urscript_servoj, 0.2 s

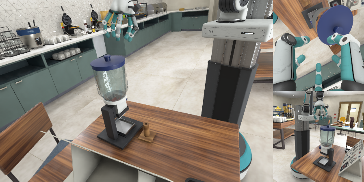R joints 17 30 85 -4 50 45, 691 -202 1231, 24 -13 -96, 48 -85 24, 80, tips 0 -48 146, 45 -15 146, 28 39 146, -28 39 146, -45 -14 146. Torso joints 849. Base. Camera 1093 397 1347, -54 -69 -48, -75 65 -10
servoj([0.2883, 0.5154, 1.4783, -0.0781, 0.8730, 0.7922])
rq_move(126)
set_thumb([0.000, -0.048, 0.146])
set_index([0.045, -0.015, 0.146])
set_middle([0.028, 0.039, 0.146])
set_ring([-0.028, 0.039, 0.146])
set_little([-0.045, -0.014, 0.146])
set_torso([0.849])
set_base([0.000, 0.000, 0.0000])

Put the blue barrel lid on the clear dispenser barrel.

servoj([0.2900, 0.5104, 1.4849, -0.0794, 0.8761, 0.7907])
set_index([0.046, -0.015, 0.146])
